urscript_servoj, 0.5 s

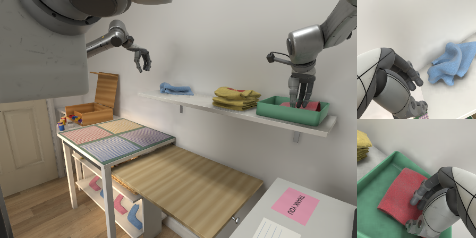R joints 75 72 -84 79 -100 39 -150, 736 -371 1149, 4 0 -100, 100 4 4, 28, tips 15 29 134, 25 73 135, 6 73 135, -11 73 131. L joints 28 61 -17 126 39 -83 50, 633 366 1234, 17 0 -98, -98 -5 -17, 28, tips 15 -29 134, 25 -73 136, 7 -73 135, -12 -74 132. Torso joints 917. Base. Camera -69 -563 1299, 70 66 -29, 69 -72 2
servoj([1.3070, 1.2526, -1.4638, 1.3748, -1.7506, 0.6810, -2.6182]) # right
rq_move(187) # right
set_thumb([0.015, 0.029, 0.134]) # right
set_index([0.025, 0.073, 0.135]) # right
set_middle([0.006, 0.073, 0.135]) # right
set_ring([-0.011, 0.073, 0.131]) # right
servoj([0.4908, 1.0680, -0.3020, 2.1918, 0.6891, -1.4423, 0.8682]) # left
rq_move(186) # left
set_thumb([0.015, -0.029, 0.134]) # left
set_index([0.025, -0.073, 0.136]) # left
set_middle([0.007, -0.073, 0.135]) # left
set_ring([-0.012, -0.074, 0.132]) # left
set_torso([0.917])
set_base([0.000, 0.000, 0.0000])

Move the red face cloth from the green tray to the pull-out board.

servoj([1.2937, 1.2403, -1.4666, 1.3656, -1.7629, 0.6670, -2.6101]) # right
rq_move(183) # right
set_thumb([0.015, 0.028, 0.134]) # right
set_index([0.025, 0.074, 0.135]) # right
set_middle([0.006, 0.074, 0.135]) # right
set_ring([-0.011, 0.074, 0.131]) # right
set_thumb([0.015, -0.028, 0.134]) # left
set_middle([0.007, -0.074, 0.135]) # left
set_base([0.000, 0.000, 0.0002])
